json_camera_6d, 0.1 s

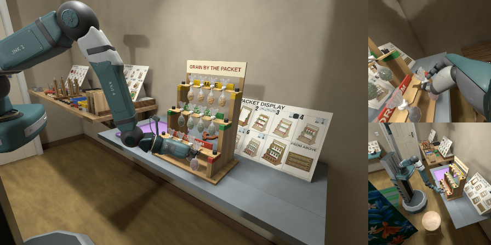R 39 109 679, 63 23 74, 69 26 -68, 7, tips 15 31 124, 15 62 126, 6 45 63. Base. Camera 446, 4 -94 -33
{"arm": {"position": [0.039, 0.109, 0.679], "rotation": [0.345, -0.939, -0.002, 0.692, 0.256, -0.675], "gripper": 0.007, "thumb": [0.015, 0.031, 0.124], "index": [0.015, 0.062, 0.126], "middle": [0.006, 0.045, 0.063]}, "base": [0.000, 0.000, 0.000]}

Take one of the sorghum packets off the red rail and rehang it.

{"arm": {"position": [0.039, 0.109, 0.682], "rotation": [0.344, -0.939, -0.003, 0.695, 0.257, -0.672], "gripper": 0.000, "thumb": [0.016, 0.041, 0.121], "index": [0.017, 0.053, 0.123], "middle": [0.006, 0.045, 0.062]}, "base": [0.000, 0.000, 0.000]}
